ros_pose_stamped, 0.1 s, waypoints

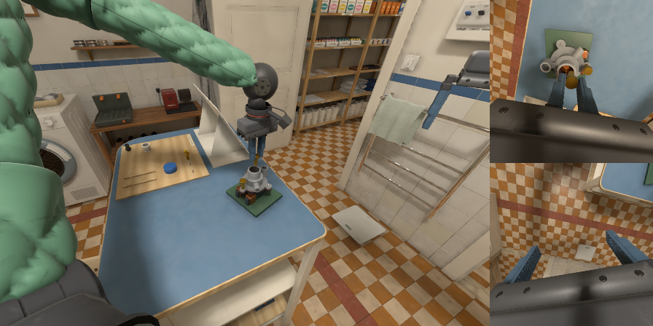R 597 -190 1215, 0 0 -100, 24 97 0, 110. L 599 222 1047, 0 1 -100, -87 49 1, 20. Base. Head 26 36. Camera 139 37 1372, 73 36 -59, 44 -90 0
right_pose: {position: {x: 0.5971, y: -0.1901, z: 1.2149}, orientation: {x: -0.122, y: -0.993, z: 0.001, w: 0.001}}
right_gripper: {position: 0.1100}
left_pose: {position: {x: 0.5992, y: 0.2225, z: 1.0467}, orientation: {x: -0.506, y: 0.862, z: 0.005, w: 0.002}}
left_gripper: {position: 0.0197}
base: {forward: 0.0000, left: 0.0000, turn_left: 0.000}
head: {pan: 0.451, tilt: 0.621}

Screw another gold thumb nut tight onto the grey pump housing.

right_pose: {position: {x: 0.5985, y: -0.1908, z: 1.2140}, orientation: {x: -0.120, y: -0.993, z: 0.002, w: 0.001}}
left_pose: {position: {x: 0.6111, y: 0.1820, z: 1.0147}, orientation: {x: -0.609, y: 0.794, z: 0.002, w: 0.000}}
left_gripper: {position: 0.0099}
base: {forward: -0.0001, left: -0.0003, turn_left: 0.000}
head: {pan: 0.461, tilt: 0.621}
